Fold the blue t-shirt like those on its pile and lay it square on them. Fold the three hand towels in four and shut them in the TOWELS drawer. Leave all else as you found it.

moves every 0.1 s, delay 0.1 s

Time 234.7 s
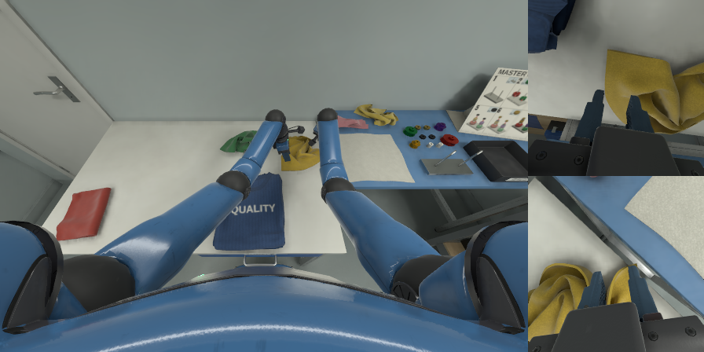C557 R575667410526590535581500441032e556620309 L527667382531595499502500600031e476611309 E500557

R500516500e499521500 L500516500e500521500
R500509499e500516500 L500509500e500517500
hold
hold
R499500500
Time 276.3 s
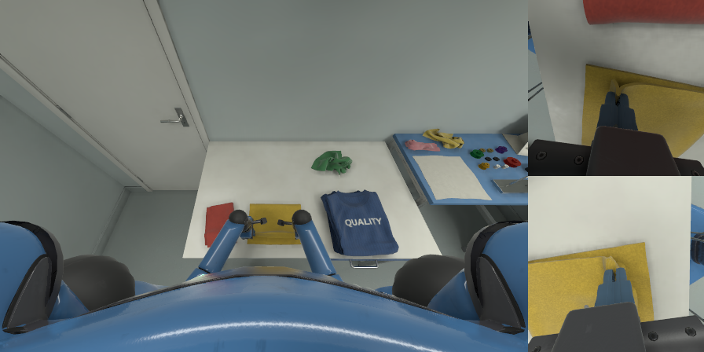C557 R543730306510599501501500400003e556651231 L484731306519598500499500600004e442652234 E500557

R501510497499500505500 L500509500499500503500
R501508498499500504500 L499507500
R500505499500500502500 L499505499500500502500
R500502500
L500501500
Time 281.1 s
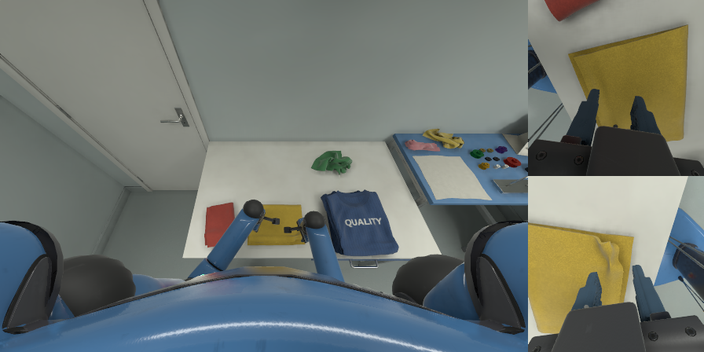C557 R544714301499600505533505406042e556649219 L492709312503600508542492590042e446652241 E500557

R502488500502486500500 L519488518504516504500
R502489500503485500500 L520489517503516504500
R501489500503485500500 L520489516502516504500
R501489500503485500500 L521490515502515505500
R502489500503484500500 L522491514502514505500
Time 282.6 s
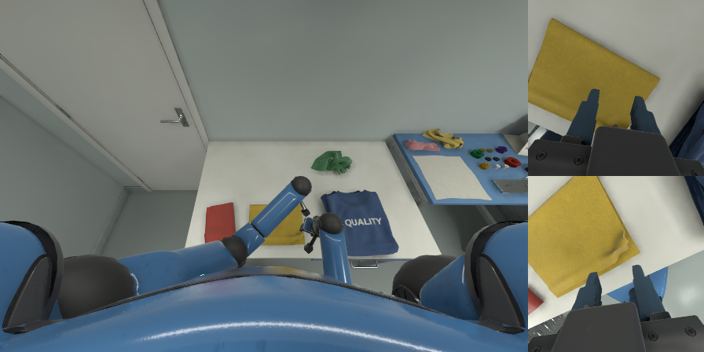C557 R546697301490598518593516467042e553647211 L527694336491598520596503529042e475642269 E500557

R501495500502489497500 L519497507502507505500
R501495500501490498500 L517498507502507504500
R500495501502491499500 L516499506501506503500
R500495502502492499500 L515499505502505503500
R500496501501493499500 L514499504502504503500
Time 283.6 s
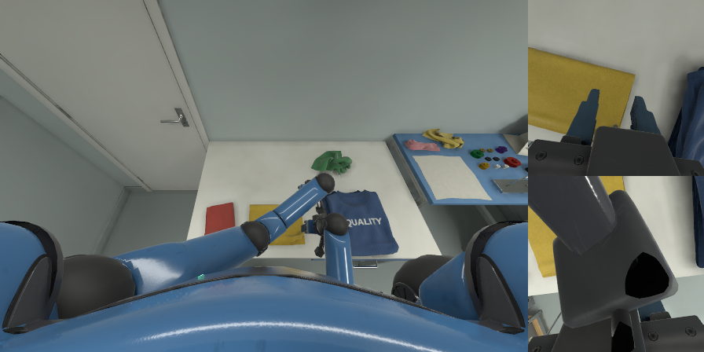C557 R547692302487597522599514499042e552646210 L545693342486595526599513506042e491631277 E500557

R500499500500498500500
R500499500500499500500
hold
R500500500 L500500500
hold
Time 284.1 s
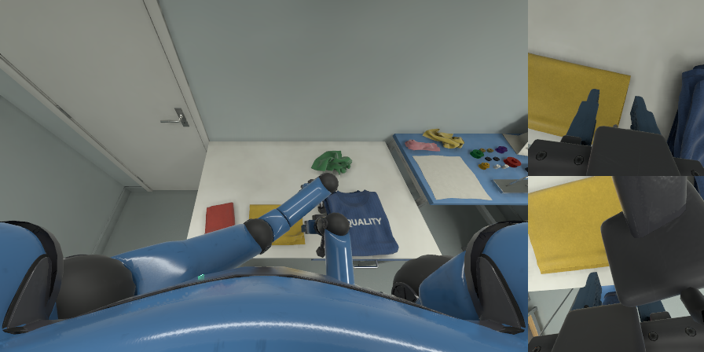C557 R547692302486597522599514503042e552646210 L547692343486595527599514504042e493629278 E500557

hold
R500503500e500504500 L500503500e499504500
R500510500e500510500 L500510500e499511500
R500517500e500517500 L500517500e499518500
R500523500e500520500 L500523500e500521500
R500527500e500521499 L500527500e500521501
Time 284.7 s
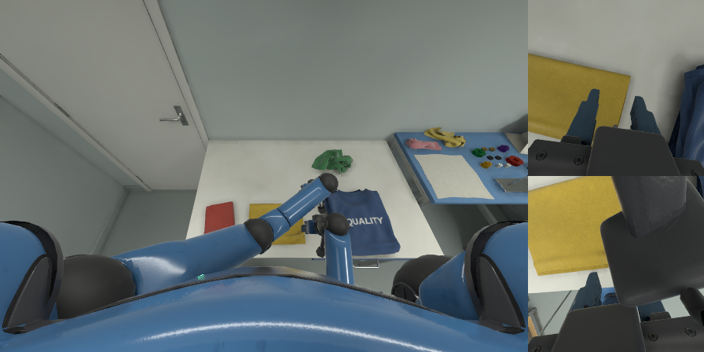C557 R547692302486597522599514503042e552646210 L547693343486595527599514504042e493629278 E500557

R500524500e500521499 L500524500e500521500
R500520499e500521500 L500520500e499521500
R500520499e500521500 L500520500e499521500
R500522500e500521500 L500522499e500521500
R500520500e500521500 L500520500e500521500
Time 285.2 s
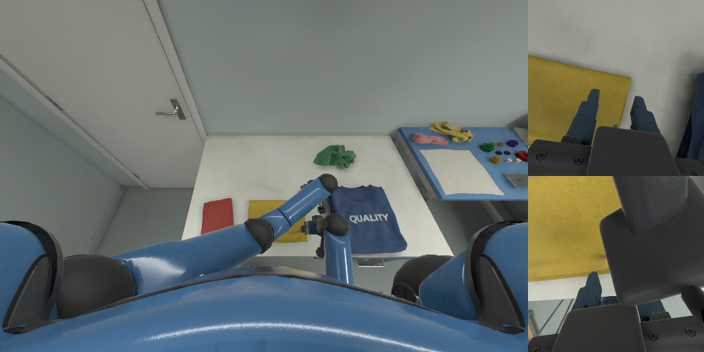C557 R547694302486597522599514503042e551646209 L547694343486595527599514504042e493628278 E500557

R500519500e500521500 L500520500e499521500
R500520500e500521500 L500520500e499521500
R500519500e500521500 L500519500e499521500
R500515500e500521501 L500515500e499521500
R500509500e500515501 L500509500e499516500
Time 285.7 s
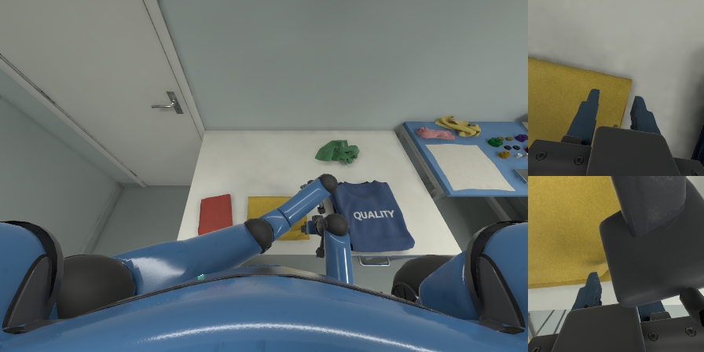C557 R547693302486597522599514503042e551646209 L547694343486595527599514504042e493628278 E500557

hold
hold
hold
hold
hold
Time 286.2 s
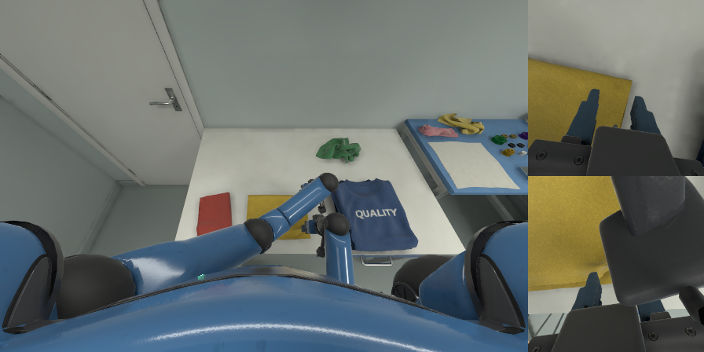C557 R547692302486597522599514503042e551646210 L547692343486595527599514504042e493629278 E500557

R500503500 L500503500
R500506501 L500506500
R500509501500500501500 L500508501
R500511502 L501511502
R500514502500500501500 L501514502500501499500
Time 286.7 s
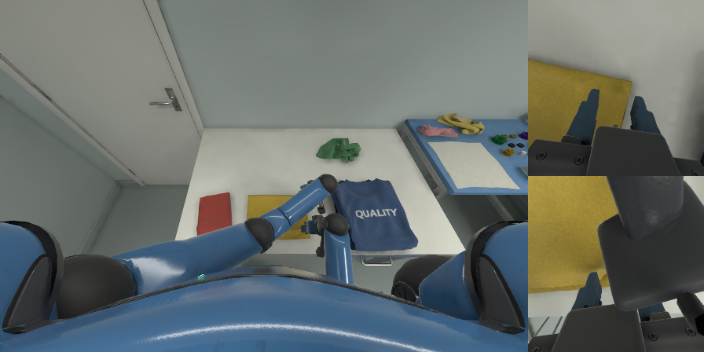C557 R547695302485596522599514503042e551646210 L547695344486595527599514504042e493628278 E500557

R501516503 L501515502
R501515503500500501500 L501514502
R501512502500500502500 L501512502
R501509501 L501510501
R500507500 L501506501
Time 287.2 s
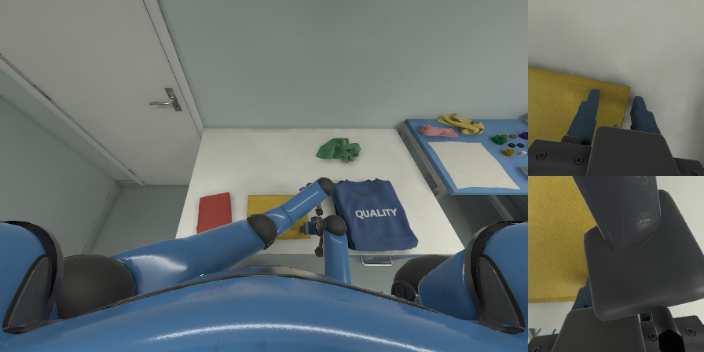C557 R547702304483596522599516503042e550647211 L548702345486595527599513503042e495625280 E500557

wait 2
R500500500
hold
L500501500
R499501500 L500502500
L499502501
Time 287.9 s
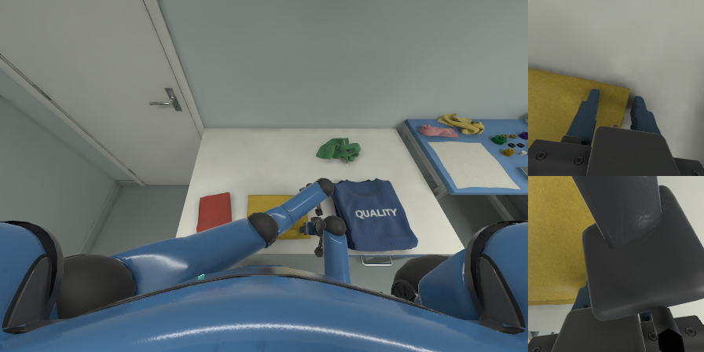C557 R547704304483596522599517503042e550647211 L548704345487595527599513503042e496624281 E500557

R500501500 L499502501
R500501500 L500502501
hold
R500502501 L500502501
L500503501
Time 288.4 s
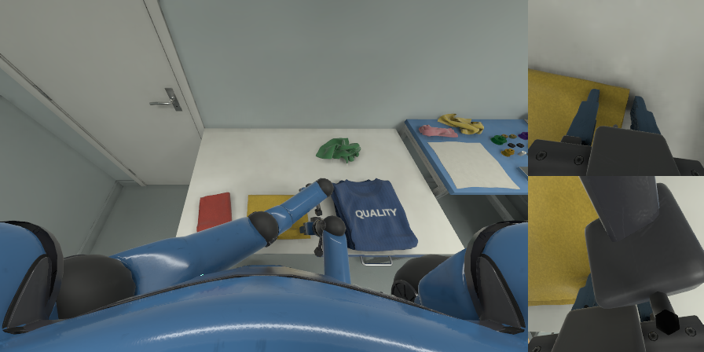C557 R547704304483596522599517503042e550647212 L548705345487595527599513503042e497624282 E500557

hold
hold
R500501501500500500497 L500503501500500500497
R500501501500500500508
hold
R500502500500500500497 L500503501500499500496
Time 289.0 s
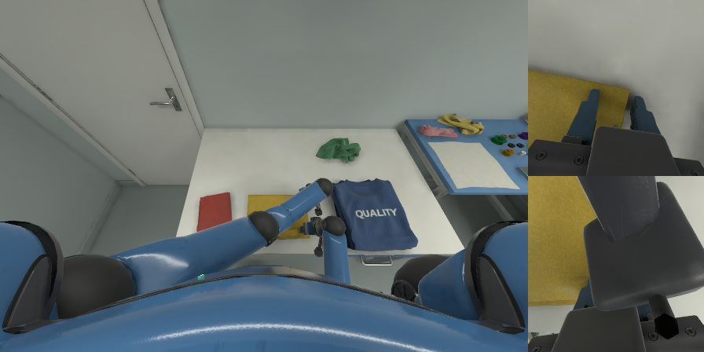C557 R547704304483596522598517503039e550647212 L548705346487595527599513503041e497624282 E500557

L499502500500499501497
hold
R500500501 L499503501500500500497
R500500501500500500497
R500501501 L499503501500500500497
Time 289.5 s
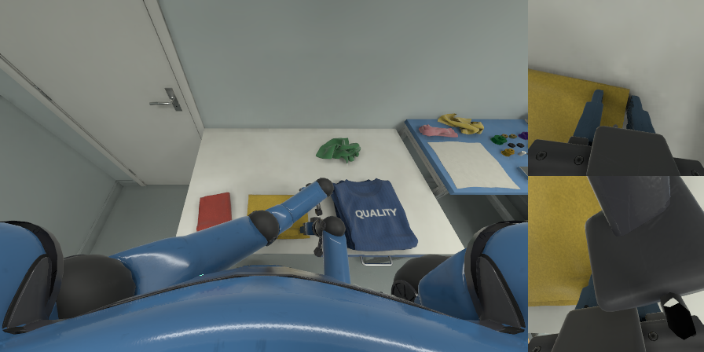C557 R547705304483596522598517503033e550647211 L548705346487595527599513503033e497623283 E500557

R501501501500500500497
R501501501 L499503500500500500497
R500501501500500500497
L499503500500500500497
R500501500500500500497
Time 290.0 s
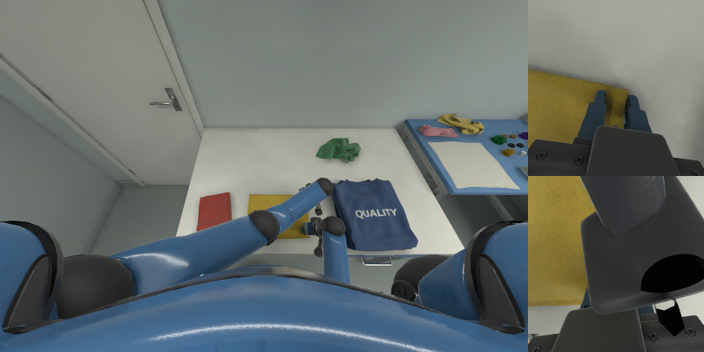C557 R547705304483596522598517503027e550647212 L548705346486595527599513503025e497623283 E500557

L500504500500500500497
R500501501500500500497
L500503500500500500497
R500501501500500499497
L500504500500500499497
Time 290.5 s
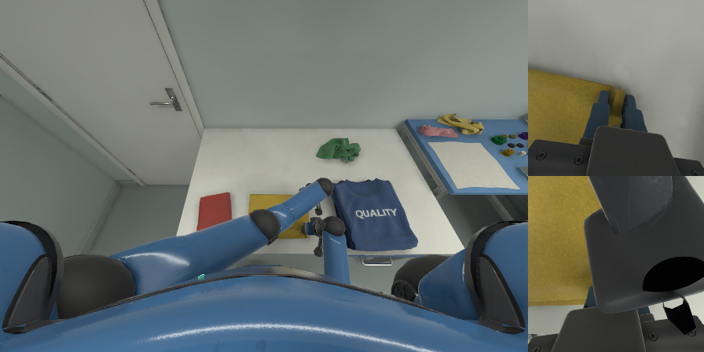C557 R547705304483596523598517503019e550647212 L548705346486595527599514503020e498622283 E500557

R501502500499500500497
L500504500500500499497
R500502501500500500497
L500504500500500500497
R501501500500500500497
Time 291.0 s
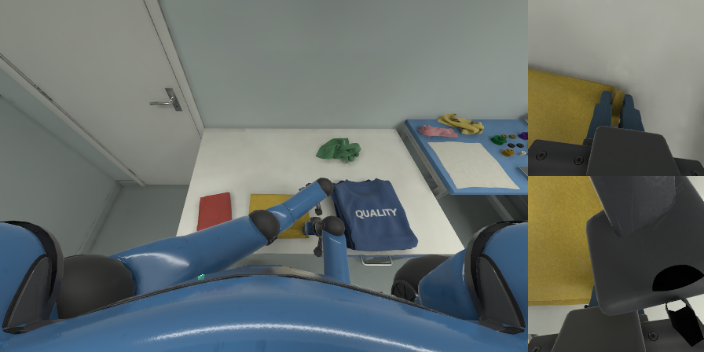C557 R547705305483596522599517504013e551647212 L548705346486595527599513503013e498623283 E500557

hold
R501502500499500500497 L500503499
hold
hold
L500504500
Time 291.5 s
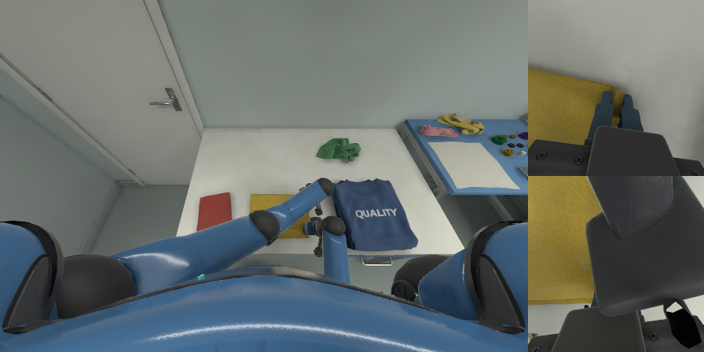C557 R547705304482596522598517504009e550647212 L548705346486595527599513503013e498623283 E500557

hold
hold
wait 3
R501502500500500499497 L500504499500500500494
R501502500500500499497
hold
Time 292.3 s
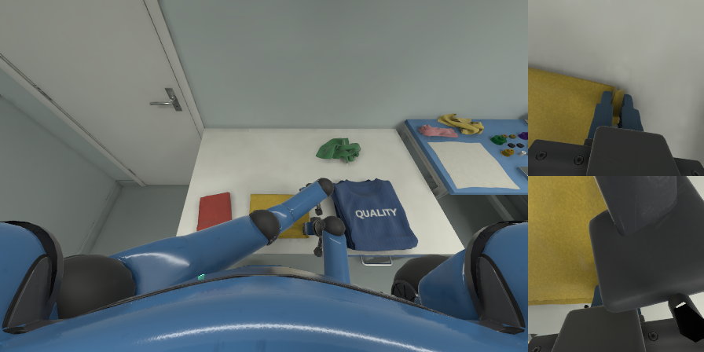C557 R547705304483596523599517504008e551647212 L548705346486595527599514504013e498622283 E500557

R500501500 L499503500
R500498500 L499500500499501499500
R500495500500500499497 L499497500499501498500
R499492501 L498493500500500498500
R498491500500501499500 L497490500500500498496
